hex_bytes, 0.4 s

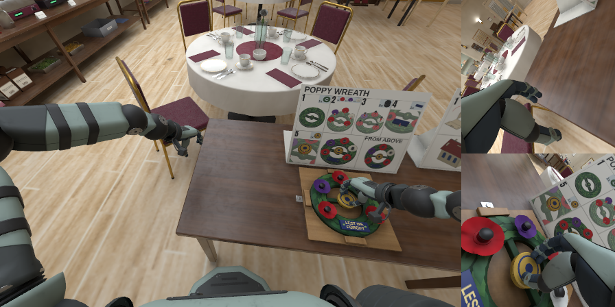R 388 555 256, -1 100 0, -25 0 97, 25, tips 13 20 104, 19 57 105, 5 58 104, -9 34 56. L -138 506 427, 0 100 1, -54 1 -84, 60, tips 12 -3 105, 20 -76 105, 6 -76 105, -8 -34 56. Base. Camera 605, 0 78 62, 100 0 0

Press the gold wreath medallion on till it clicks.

7ED8056F48008008009F48008008008068148057FE8178048008008008047E8809800800800422800800800800800800800800800800800800800800800
